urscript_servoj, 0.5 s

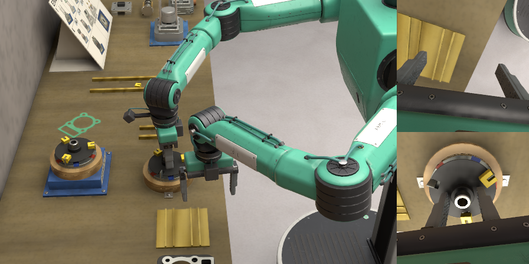R joints 85 -1 -93 62 88 -85 57, 652 98 66, -2 1 -100, 11 -99 -1, 43. L joints 91 52 -99 108 88 -82 -28, 556 263 84, 0 0 -100, -99 -10 0, 110. Torso joints 588. Camera 656 1341 1082, -6 -80 -60, -100 8 -1
servoj([1.4779, -0.0131, -1.6202, 1.0841, 1.5324, -1.4877, 0.9869]) # right
rq_move(154) # right
servoj([1.5804, 0.9117, -1.7243, 1.8864, 1.5311, -1.4295, -0.4892]) # left
rq_move(1) # left
set_torso([0.588])

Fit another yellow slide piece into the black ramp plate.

servoj([1.4772, -0.0107, -1.6212, 1.0901, 1.5261, -1.4816, 0.9907]) # right
rq_move(164) # right
